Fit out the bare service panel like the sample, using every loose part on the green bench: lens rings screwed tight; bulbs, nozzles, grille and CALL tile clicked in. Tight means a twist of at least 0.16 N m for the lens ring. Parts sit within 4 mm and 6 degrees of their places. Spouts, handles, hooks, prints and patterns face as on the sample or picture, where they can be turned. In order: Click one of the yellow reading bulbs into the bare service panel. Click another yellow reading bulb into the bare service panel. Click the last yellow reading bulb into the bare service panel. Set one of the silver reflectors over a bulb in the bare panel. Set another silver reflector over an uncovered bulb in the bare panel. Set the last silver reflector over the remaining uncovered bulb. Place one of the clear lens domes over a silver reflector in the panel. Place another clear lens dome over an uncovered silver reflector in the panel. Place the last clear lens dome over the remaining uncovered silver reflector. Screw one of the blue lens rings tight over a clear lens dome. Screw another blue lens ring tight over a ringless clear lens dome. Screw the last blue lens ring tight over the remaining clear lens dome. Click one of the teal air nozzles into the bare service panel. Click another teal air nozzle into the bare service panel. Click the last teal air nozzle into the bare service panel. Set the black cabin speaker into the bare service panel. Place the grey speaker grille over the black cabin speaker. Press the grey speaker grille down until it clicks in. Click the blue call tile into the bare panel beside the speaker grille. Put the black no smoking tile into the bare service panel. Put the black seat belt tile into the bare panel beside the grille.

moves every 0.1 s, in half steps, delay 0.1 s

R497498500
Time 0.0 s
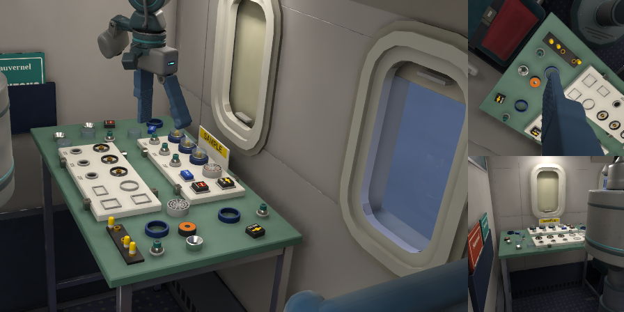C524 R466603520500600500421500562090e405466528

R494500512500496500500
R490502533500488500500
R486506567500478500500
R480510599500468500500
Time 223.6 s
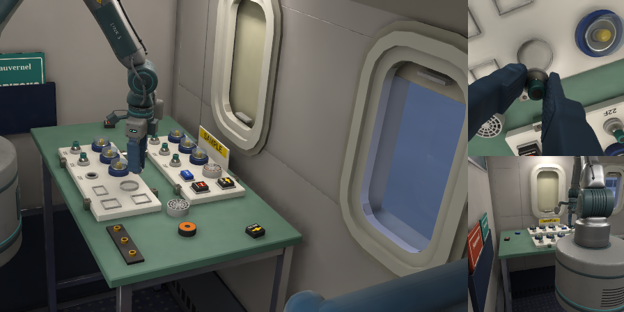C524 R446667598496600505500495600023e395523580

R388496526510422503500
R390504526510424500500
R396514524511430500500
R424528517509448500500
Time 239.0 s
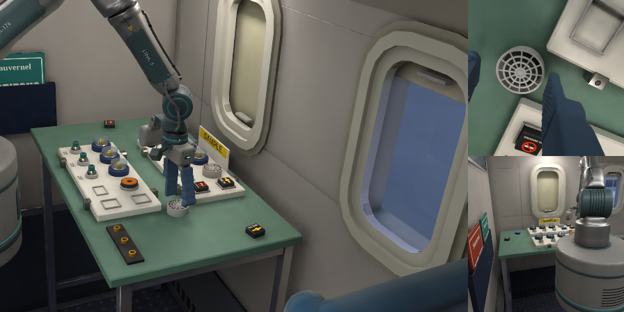C524 R476677580500600500439500579069e416539573

R498512499
R498520499
R498522499500500500494
R498520499
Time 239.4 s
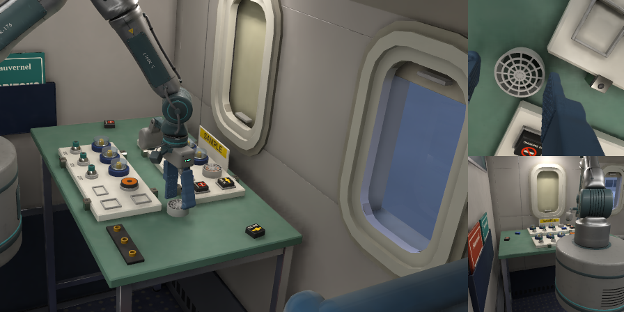C524 R477680580500600500439500579069e419541573

R500516497
hold
hold
hold
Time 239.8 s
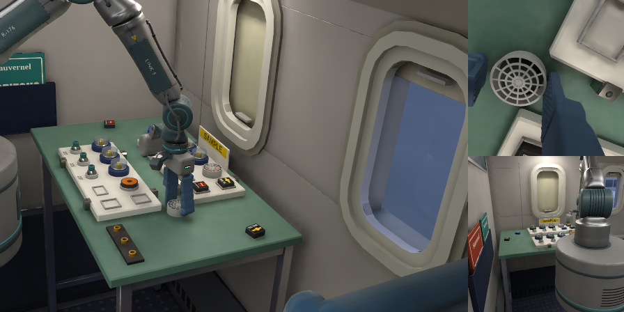C524 R477683580500600500439500579063e420543573

R499498502498500499490
hold
hold
R497498500
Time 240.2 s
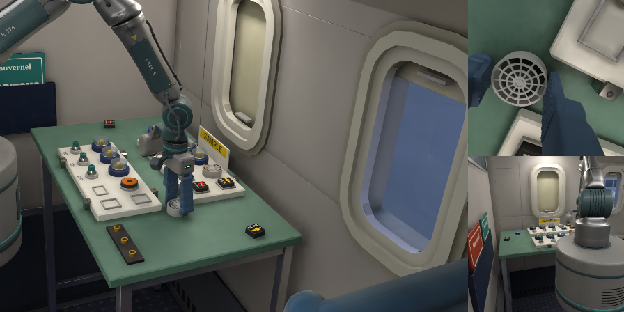C524 R477683580500600500438500579057e420543573

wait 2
R497478500
R492456504500502500500
R468436518500508500500
R436436537500516500500
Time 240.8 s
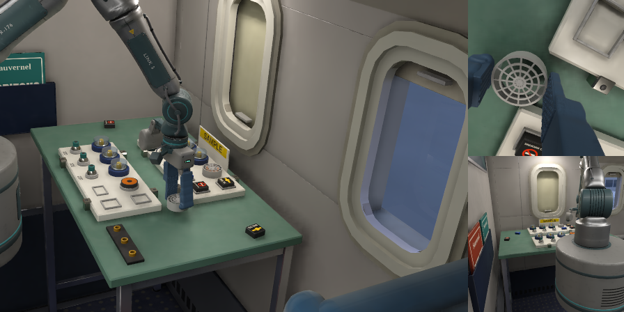C524 R475676581500600500440500580057e415538573

R409452552500524500500
R394474560500528500500
R392492562502528501500
R398498560501526503500
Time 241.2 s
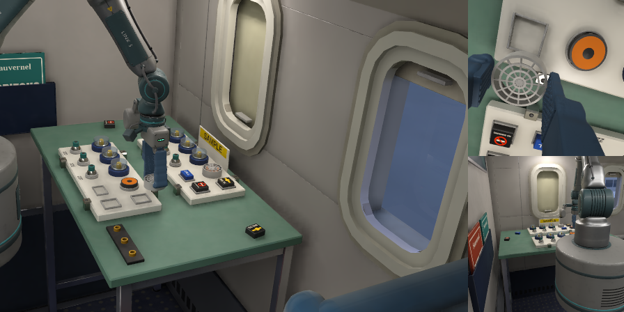C524 R456670592501600500455501589057e402528579

R419504545501522503500
R445510530502516501500
R472508515502508501500
hold
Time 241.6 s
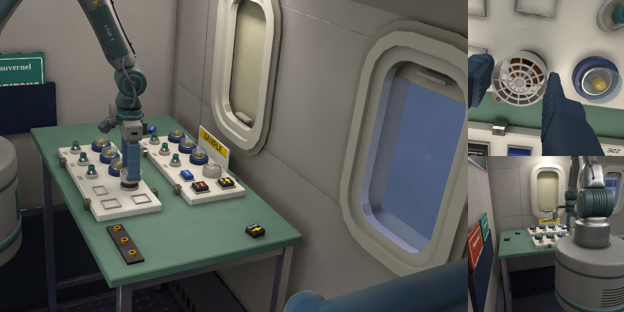C524 R444672599500600500466500594057e398525583

hold
hold
R498498499
R498498499500500500490
R498502499
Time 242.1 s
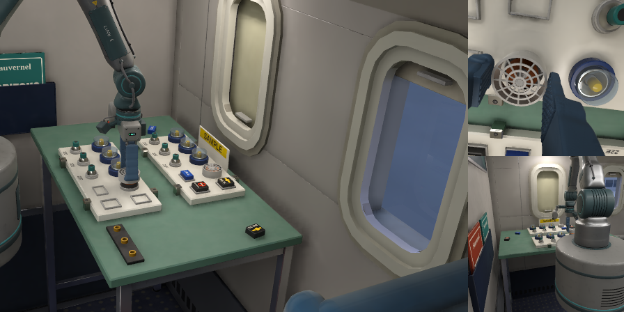C524 R444672599500600500466500594057e398525583

R500504500
R500510500
R498514499
R496518499
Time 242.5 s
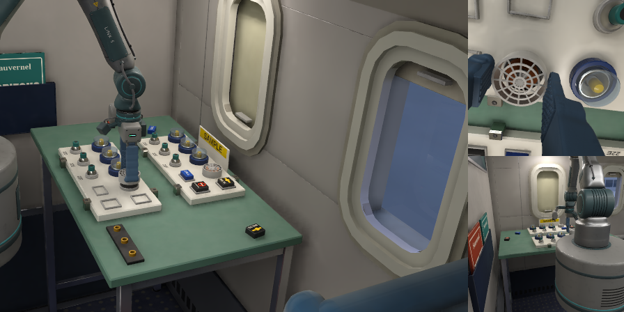C524 R444674599500600500466500594056e400527584

R498516499
R498514499
R498512499
hold
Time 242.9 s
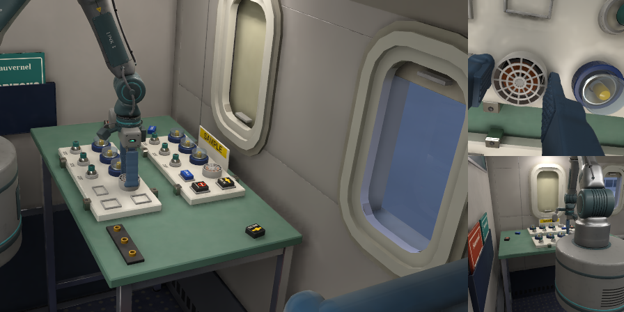C524 R444677599500600500466500594056e402529585

hold
R498502499
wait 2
R498508499
R498512499
